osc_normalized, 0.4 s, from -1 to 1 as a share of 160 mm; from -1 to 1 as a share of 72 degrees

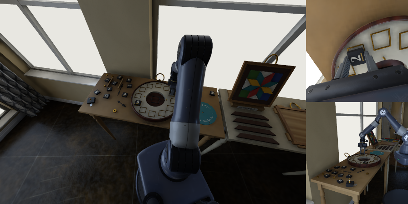R 522 -192 63, 1 0 -100, -87 49 -1, 39. Base. Camera 10 131 734, 56 -18 -81, -30 -95 0

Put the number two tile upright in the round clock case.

[-0.006, 0.005, -0.085, 0.001, 0.000, 0.006, 1.00, 0.000, 0.000, 0.000]
